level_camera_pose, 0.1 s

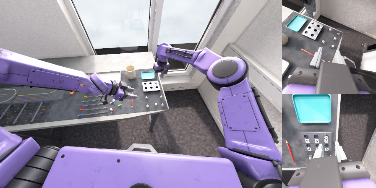R 135 521 506, 0 100 1, 96 0 28, 38. L -46 446 301, 66 71 26, 37 0 -93, 42. Camera 619, 0 83 56, 100 0 0
R534630376500600501596500528038 L489612325566571526537500407042

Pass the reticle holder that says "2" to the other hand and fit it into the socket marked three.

R537623375500600500596500528038
